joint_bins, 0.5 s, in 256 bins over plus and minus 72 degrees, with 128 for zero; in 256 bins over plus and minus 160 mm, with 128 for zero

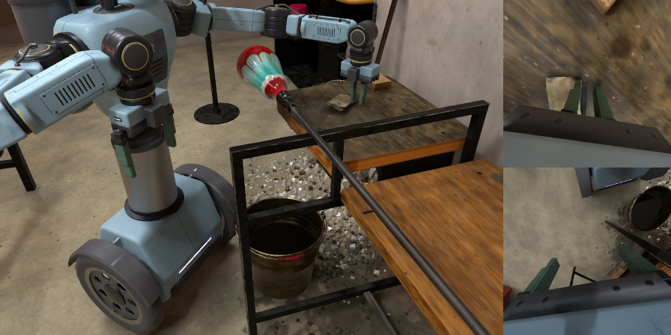R joints 89 64 -70 128 -78 105 -114, 330 -268 799, 0 0 -100, 0 100 0, 110. L joints 67 55 -65 67 76 -90 -97, 514 472 634, 1 0 -100, 96 -27 1, 23. Torso joints 17. Camera 872 -758 1230, -44 70 -56, 86 50 -6

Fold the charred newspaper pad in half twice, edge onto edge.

128 128 128 128 128 128 128 255 127 130 128 131 129 128 129 22 128
